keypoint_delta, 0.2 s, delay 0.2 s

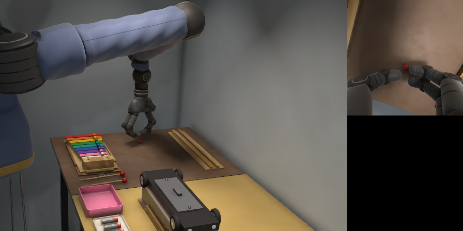R -106 684 1825, 0 100 0, -75 0 -66, 15, tips 0 -20 159, 15 19 160, -15 18 160. Base. Camera 719, 2 31 95, 100 -6 0

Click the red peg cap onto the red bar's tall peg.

R501516499t500500500i500500500m500500500 B500500500
